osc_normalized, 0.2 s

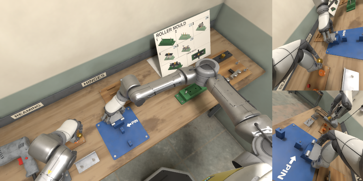R 591 66 62, -2 1 -100, 5 100 1, 67, tips 12 10 134, 26 93 135, 7 94 135, -11 47 60. L 581 260 137, 0 0 -100, -67 74 0, 7, tips 16 -35 135, 16 -68 136, 7 -48 73, -11 -45 64. Camera 252 183 935, 41 -30 -86, -57 -82 2

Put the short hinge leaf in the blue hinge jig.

[0.003, -0.001, -0.009, 0.000, 0.000, 0.000, -0.01, 0.000, 0.000, 0.000, 0.000, 0.000, 0.000, 0.000, 0.000, 0.000, 0.000, 0.000, 0.000, 0.000, 0.000, 0.000, 0.000, 0.000, 0.000, 1.00, 0.000, 0.000, 0.000, 0.000, 0.000, 0.000, 0.000, 0.000, 0.000, 0.000, 0.000, 0.000]
